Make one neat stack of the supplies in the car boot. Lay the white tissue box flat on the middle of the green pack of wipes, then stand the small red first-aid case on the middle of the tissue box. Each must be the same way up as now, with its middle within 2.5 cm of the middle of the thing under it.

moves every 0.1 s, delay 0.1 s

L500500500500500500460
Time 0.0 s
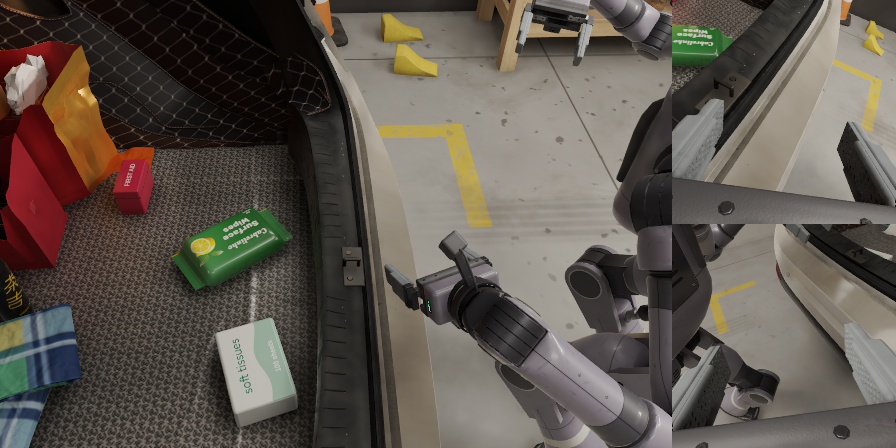C548 R598644481468537413405494532094e676664530 L531669380469546583593496537094e607681315

L497499499502498502460
L493497499504494506460
L490495498506491510500
L488494497507490512460
L486493496508489512460
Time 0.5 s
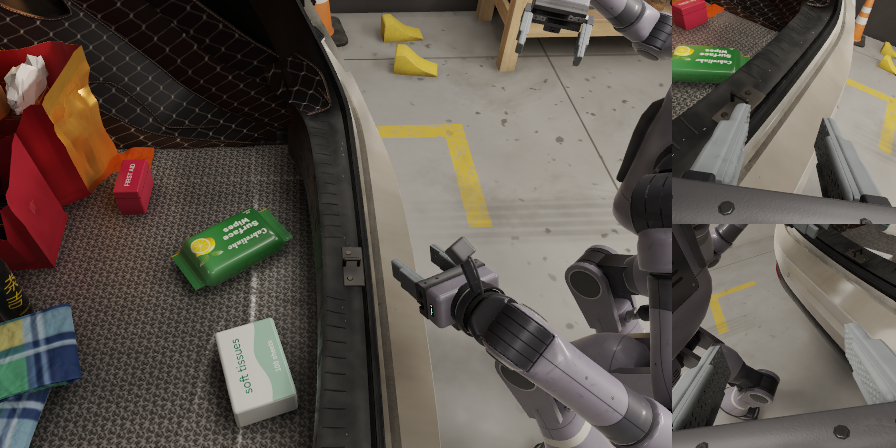C548 R598644481468537413405494532094e676664530 L528668379456537582589503546044e611684319

L485492496508488513460
L484492496508487513485
L483492496508487512500
L482491496508487511500
L481490495508487511500
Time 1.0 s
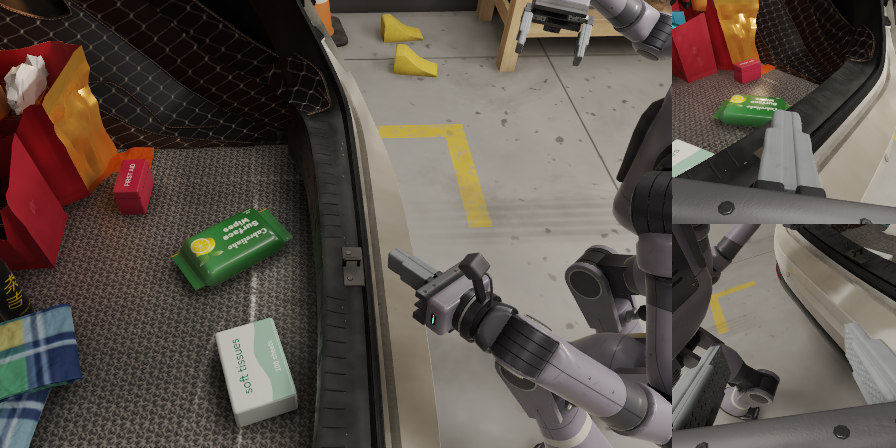C548 R598644481468537413405494532094e676664530 L520664377435515574576513564000e617694331

L479490495507486511500
L478490495507486510500
L476489494507485510500
L474489494507485509500
L472488494507484508500
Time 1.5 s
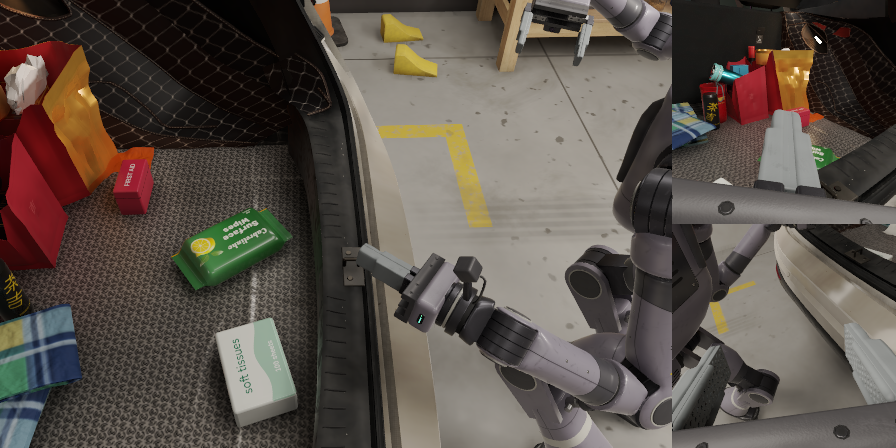C548 R598644481468537413405494532094e676664530 L508659375417491555553516583000e615702345

L471488494507484508500
L470488494506483507500
L468489494506482506500
L466489494505482505500
L465489494505482504500
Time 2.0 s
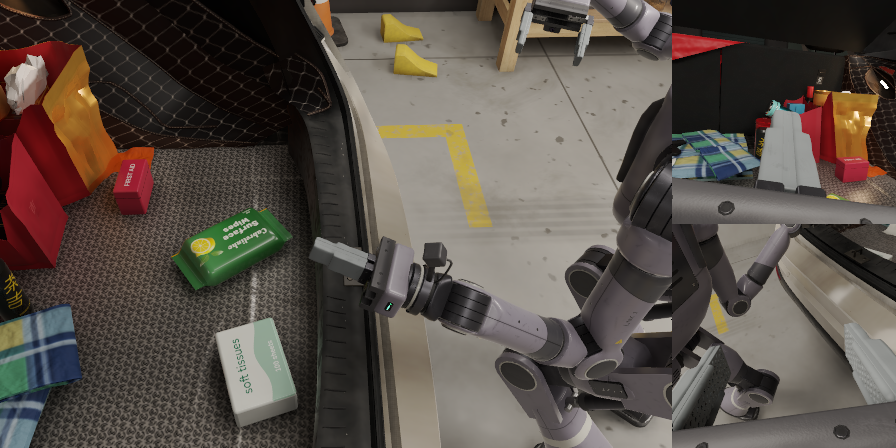C548 R598644481468537413405494532094e676664530 L490652372406472522520509598000e602708367

L465490495505482503500
L465492496505481501500
L465494496505481500500
L465495496505481499500
L467498497505481497500
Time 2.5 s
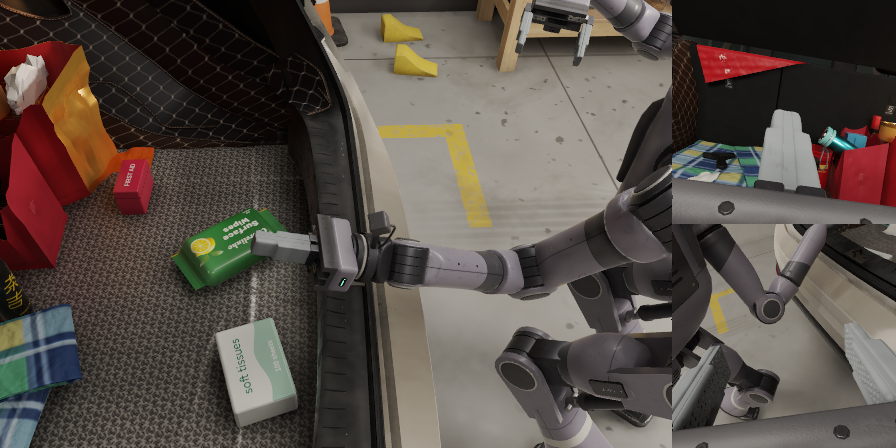C548 R598644481468537413405494532094e676664530 L471647371406468487486501599000e584699399

L469501498506481496500
L472504499507482495500
L475507500507483493500
L479511501508484492500
L483514502509485492500
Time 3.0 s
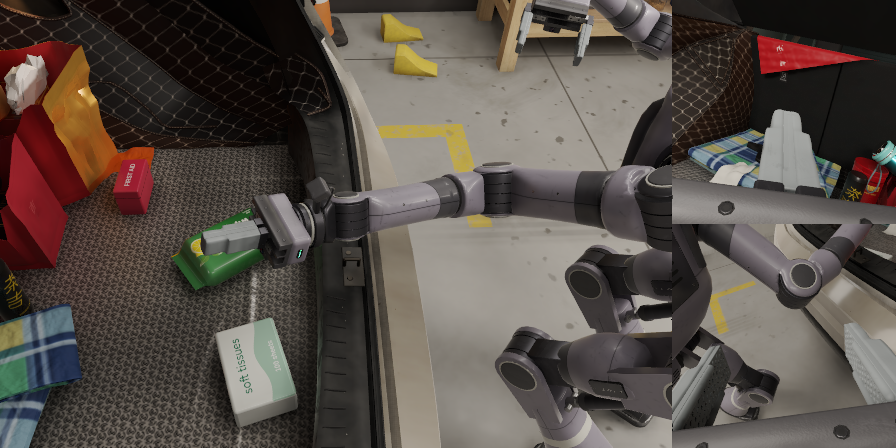C548 R598644481468537413405494532094e676664530 L455647371414479454454493589000e569673423

L488516503510487491500
L492518504511488490500
L495519504512489489500
L498521504513489489500
L502522504513490489500
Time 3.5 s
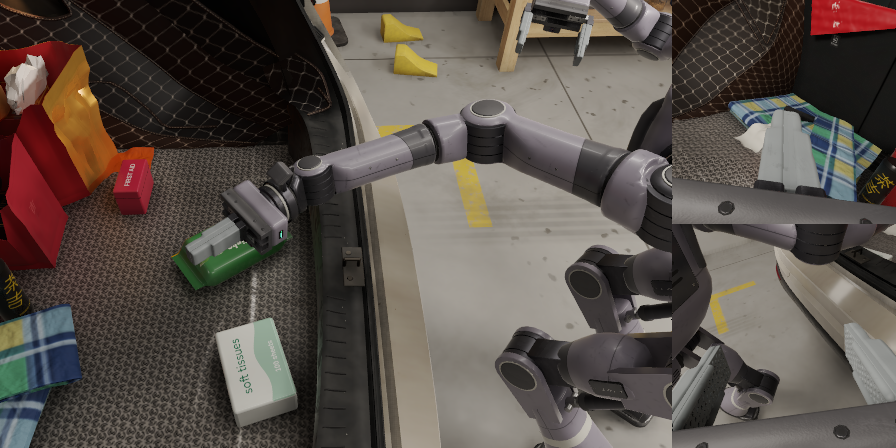C548 R598644481468537413405494532094e676664530 L450656374426504433433487574000e561647429

L505523505513492488500
L507524505514493488500
L509524505514493488500
L511524506514493488500e491475490
L512524506514494488500
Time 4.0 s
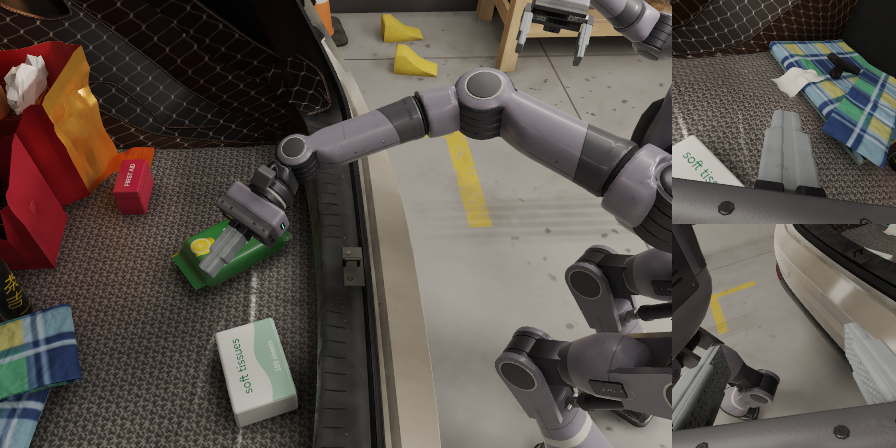C548 R598644481468537413405494532094e676664530 L454668376441537428420488559000e556632426

L513524506514495488500
L514525506514495488500
L515524506514495488500
L516524507514496488500
L515521506513496489500
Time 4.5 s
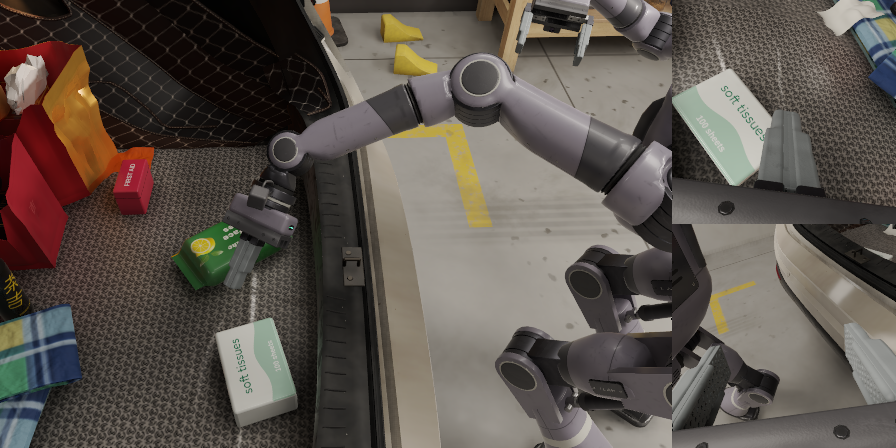C548 R598644481468537413405494532094e676664530 L461681380459566437413493549000e552622420

L513517505510497491500
L508511504507498494500
hold
L500501500
hold
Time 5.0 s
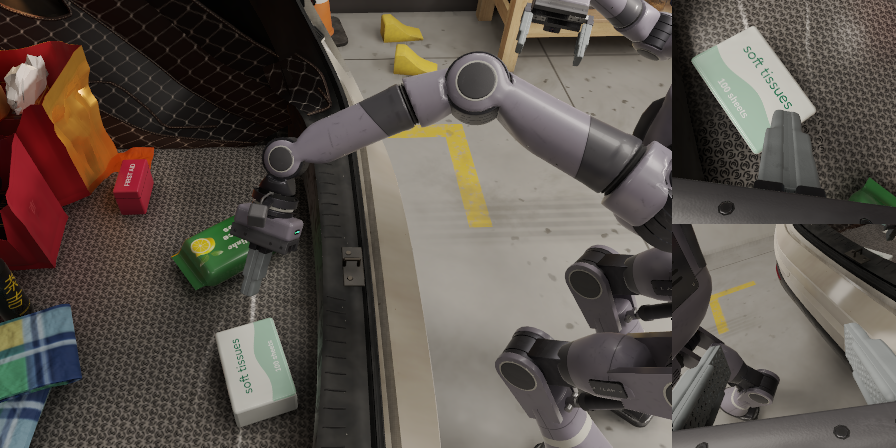C548 R598644481468537413405494532094e676664530 L466687381470578445411497545000e549618416

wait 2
L497514497
L494528495499500500500
L492536495498500500500
L492534496498500501500
L495528496
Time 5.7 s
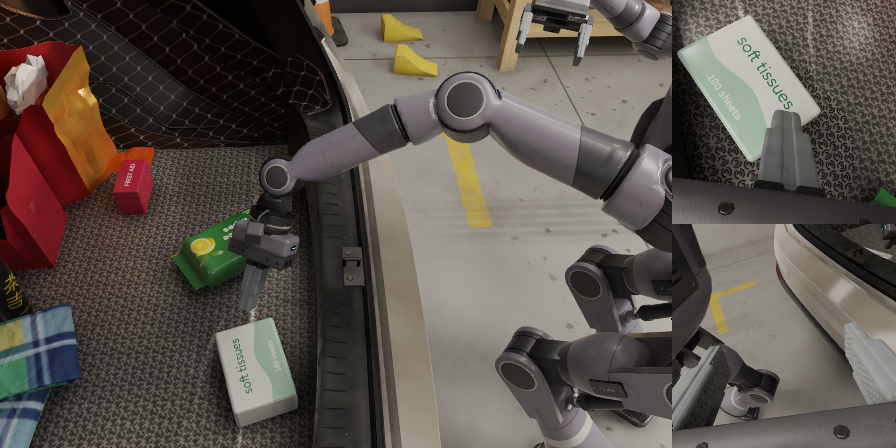C548 R598644481468537413405494532094e676664530 L463697380470577444410498544000e546627414

L497521498
L498514500500500501500
L499511500
L500510500
L500513499
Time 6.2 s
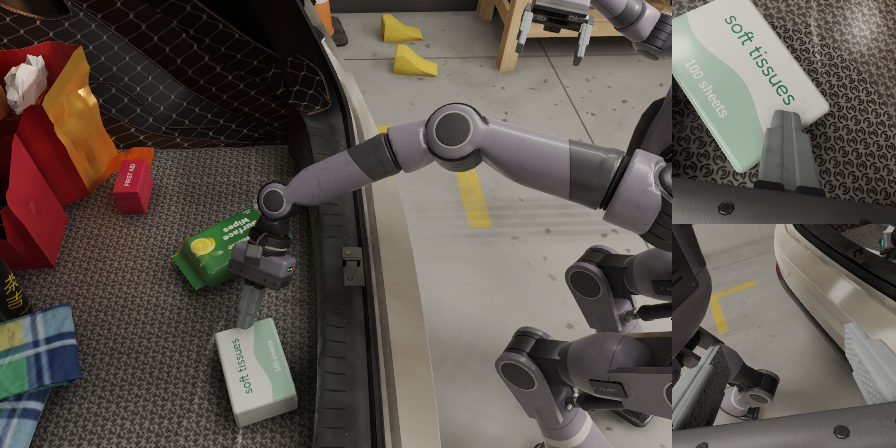C548 R598644481468537413405493532094e676664530 L462707379469576442410497544000e545637411

L500513499
L500513499
hold
hold
L499512503500502498500
L497511508499504498500
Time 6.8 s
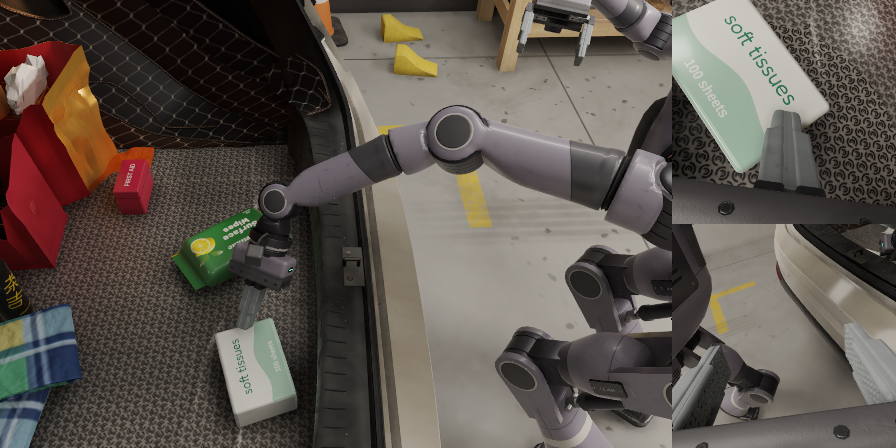C548 R599644481468537413405493532094e676664530 L462708379469575442410497544000e545638411

L496511511498505498500
L496510512498505498500
L496512511499506498500
L497513510499506498500
L497517508498507497500
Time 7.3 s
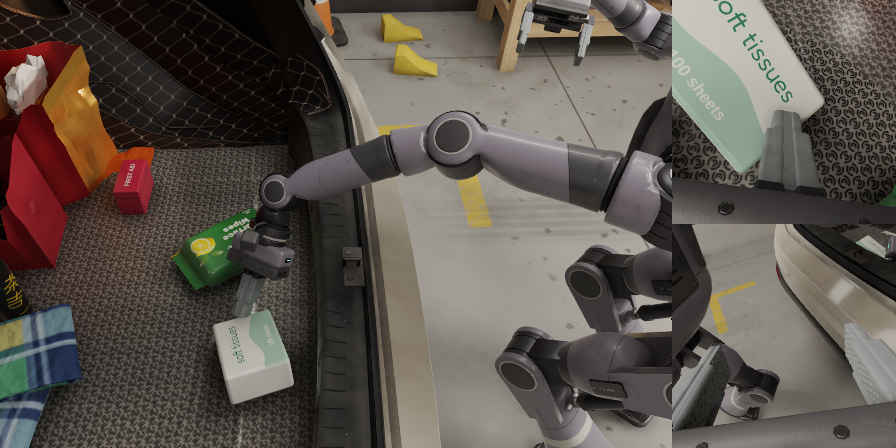C548 R599644481468537413405493532094e676664530 L460708385465573441415502553000e545641412

L498521506497508496500
L499524501499507496500
L496516504502507498500e502509499
L497503508502505498500
L496492511502503499500
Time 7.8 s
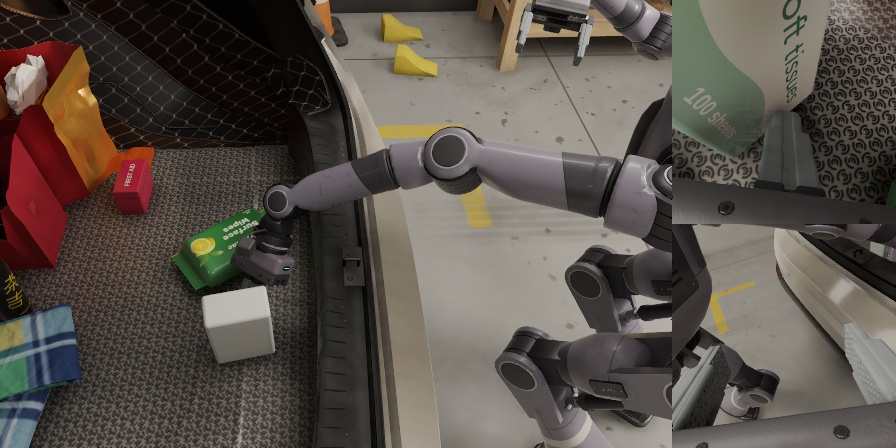C548 R598644481468537413405494532094e676664530 L459716389461573444423507563000e546647411

L496478511
L497469510
L498465508
L498468506
L499480504
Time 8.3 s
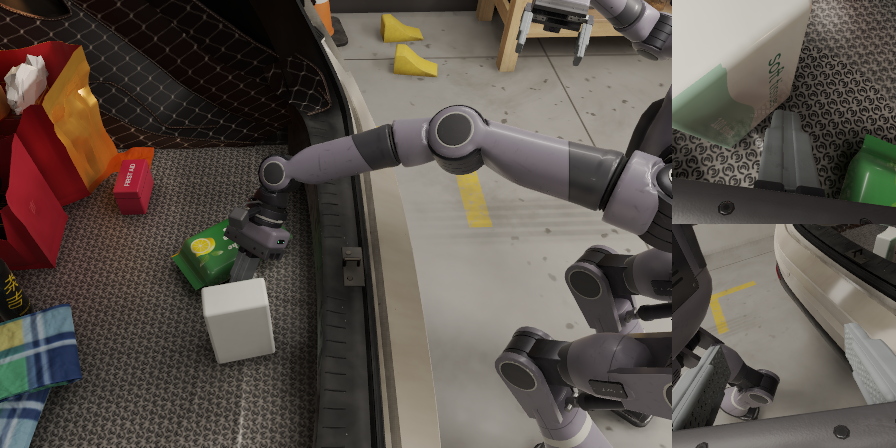C548 R598644481468537413405494532094e676664530 L457702394460574446424506564000e546639414

hold
hold
hold
L504489508500505499540
L509476516500511499540
L515468520501515500540
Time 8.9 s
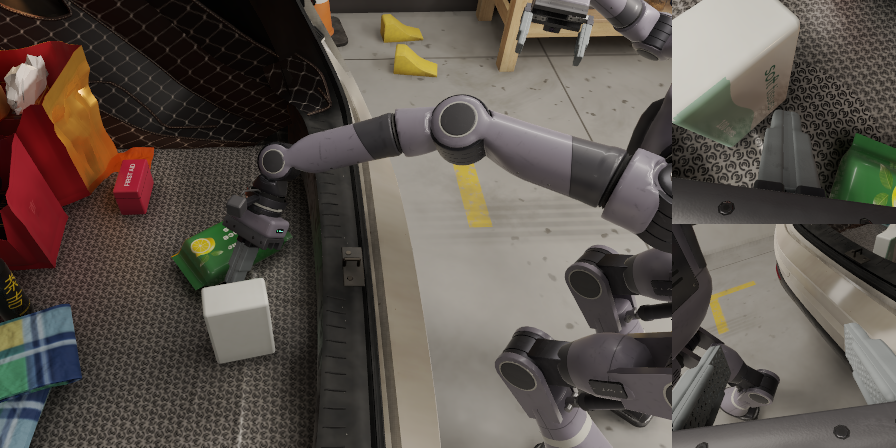C548 R598644481468537413405494532094e676664530 L457697396460575447426507567000e548634416

L520469515501516500540
L524474503501517499540e527448512
L527482490502517499540e521445498
L524494475503517500517
L519502466502517501500
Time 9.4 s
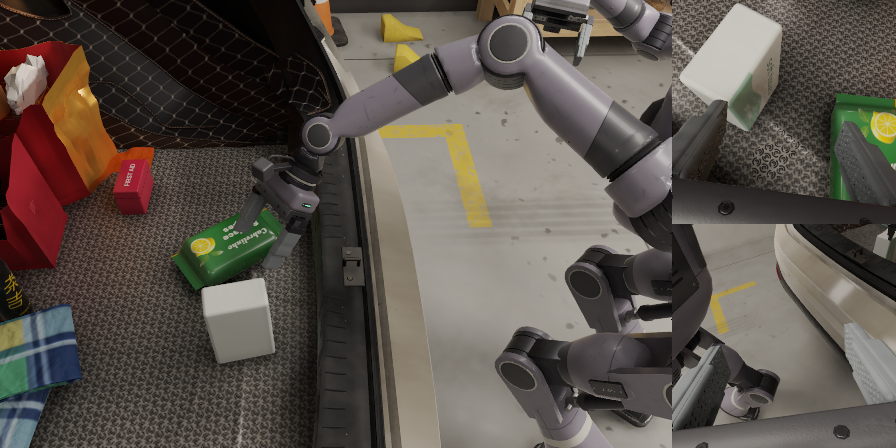C548 R598644481468537413405494532094e676664530 L468682400446576464449505586089e562607425

L512506465502516500500
L506505470502516500500
L501504478502514501500
L500502486502511501500
L499501493501506500500
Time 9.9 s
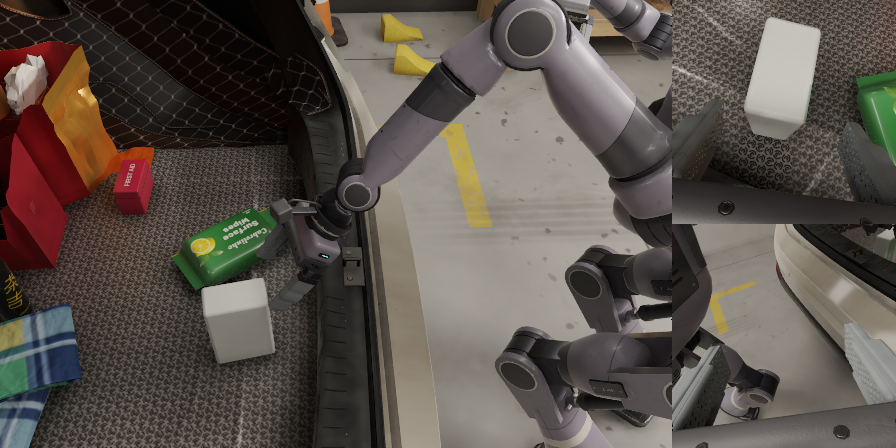C548 R598644481468537413405494532094e676664530 L473683384437576482475501597094e556589402

L499500497500502500500
hold
hold
L494509498500499501485
L487519496499499503500
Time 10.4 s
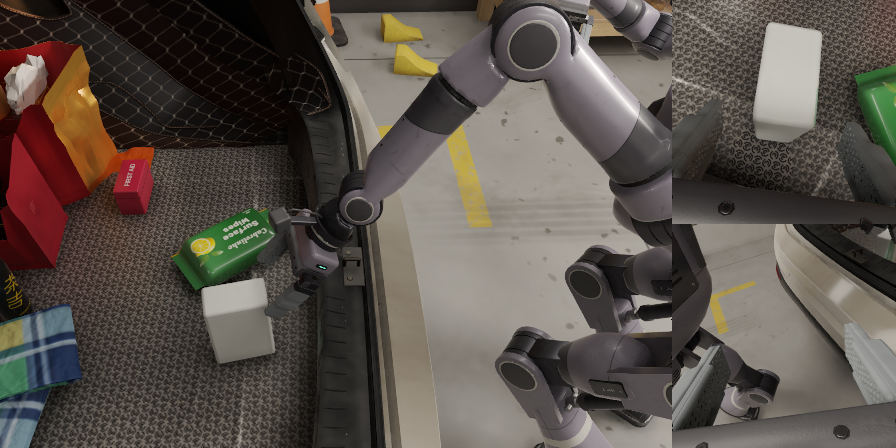C548 R598644481468537413405494532094e676664530 L473684381435575488482500598094e555587396

L484523496499499504500
L485519497499498503500
L491511498500499502500
hold
hold
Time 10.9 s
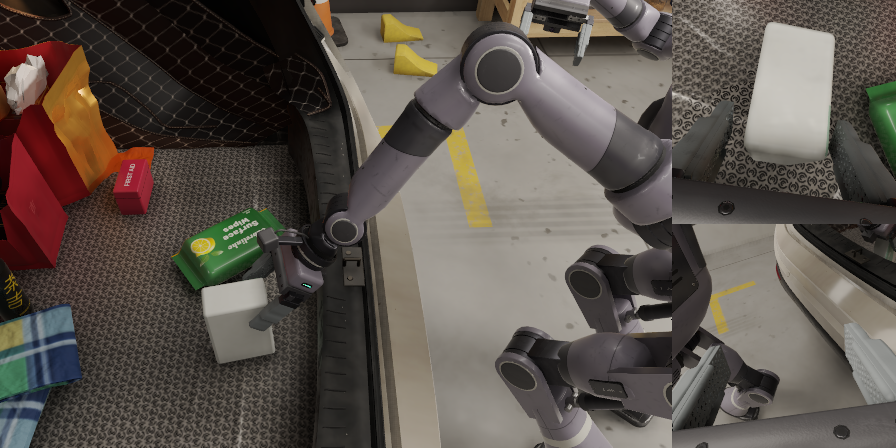C548 R598644481468537413405494532094e676664530 L466693380432572486480500598079e548598399

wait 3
L500500500500500500460
L500500500500500500460
L500500500500500500460
hold
hold
L500500500500500500460
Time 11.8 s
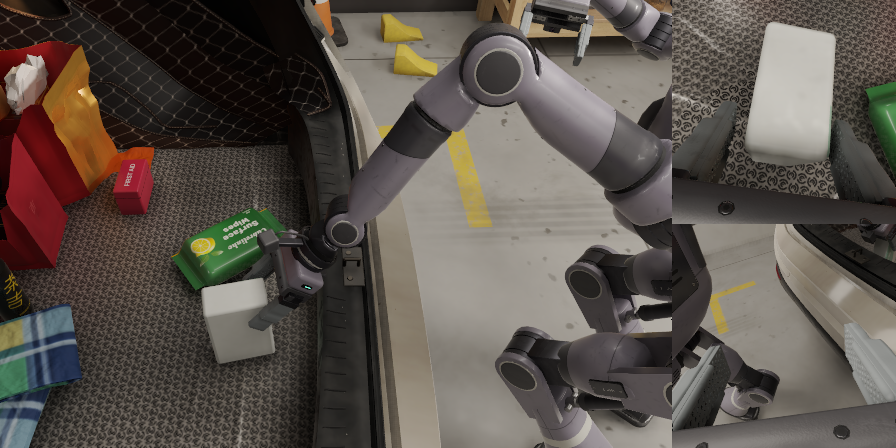C548 R598644481468537413405494532094e676664530 L466693380432572486480500598060e548598398

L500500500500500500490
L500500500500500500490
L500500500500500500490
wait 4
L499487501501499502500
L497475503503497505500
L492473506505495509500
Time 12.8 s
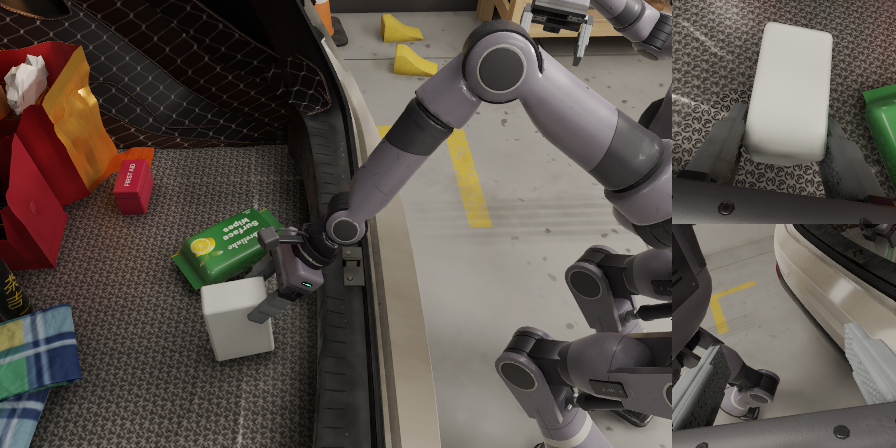C548 R598644481468537413405494532094e676664530 L466689380430571487479498598058e549596398

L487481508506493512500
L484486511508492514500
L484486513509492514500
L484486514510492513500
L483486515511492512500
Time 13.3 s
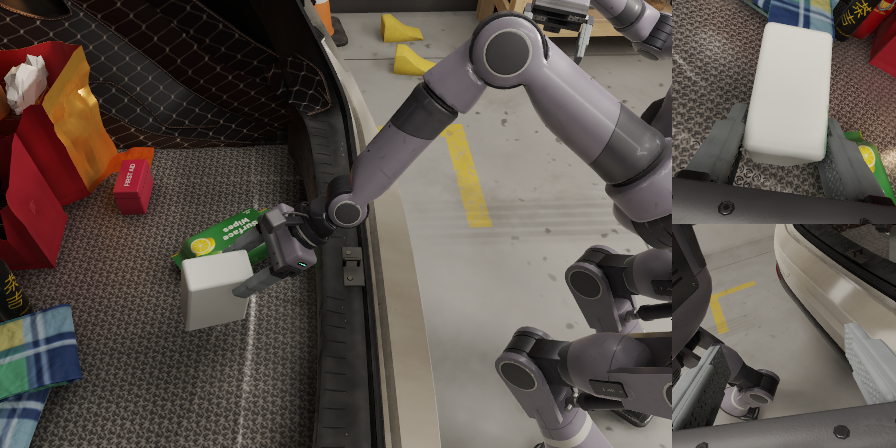C548 R598644481468537413405494532094e676664530 L459680386418556486469478593058e552596405

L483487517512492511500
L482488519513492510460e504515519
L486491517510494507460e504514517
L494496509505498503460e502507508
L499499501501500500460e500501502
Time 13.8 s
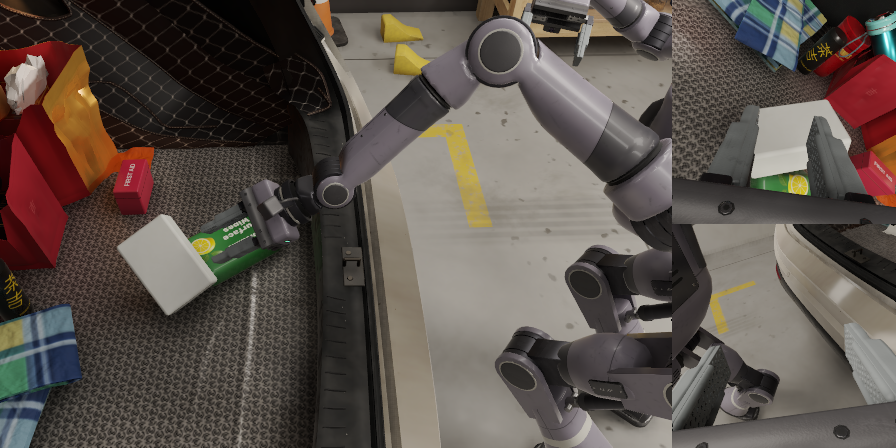C548 R598644481468537413405494532094e676664530 L451674395412545485463455582041e554603413

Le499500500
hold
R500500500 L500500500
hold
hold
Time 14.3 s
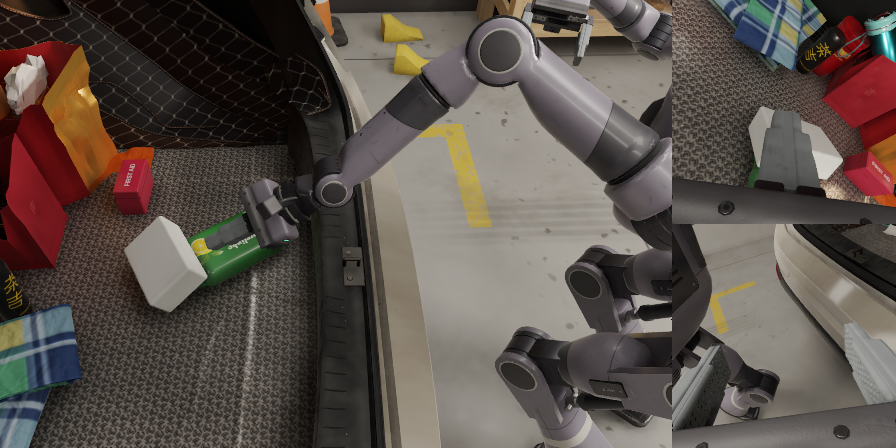C548 R598644481468537413405494532094e676664530 L451674395412545486463454581000e554603414

L493501509497502503500
L483504522493504506500
L475506534489507507500
L470505541486509507500
L468502544486510506500
